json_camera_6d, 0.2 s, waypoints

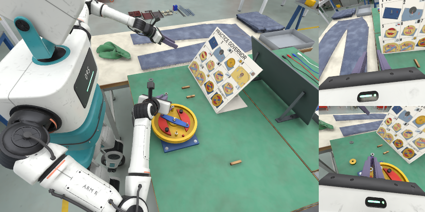R 21 -40 833, 29 -23 93, 94 27 -23, 10. L 93 -390 1088, 78 19 59, 30 73 -62, 39. Base. Camera 735, 0 -65 -76
{"right": {"position": [0.021, -0.040, 0.833], "rotation": [0.193, -0.935, -0.297, 0.936, 0.266, -0.229], "gripper": 0.010}, "left": {"position": [0.093, -0.390, 1.088], "rotation": [0.550, -0.660, -0.513, 0.295, 0.727, -0.619], "gripper": 0.039}, "base": [0.000, 0.000, 0.000]}

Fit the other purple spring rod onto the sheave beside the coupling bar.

{"right": {"position": [0.048, -0.006, 0.802], "rotation": [0.250, -0.916, -0.314, 0.891, 0.345, -0.296], "gripper": 0.000}, "left": {"position": [0.093, -0.390, 1.088], "rotation": [0.550, -0.660, -0.512, 0.296, 0.728, -0.619], "gripper": 0.039}, "base": [0.000, 0.000, 0.000]}
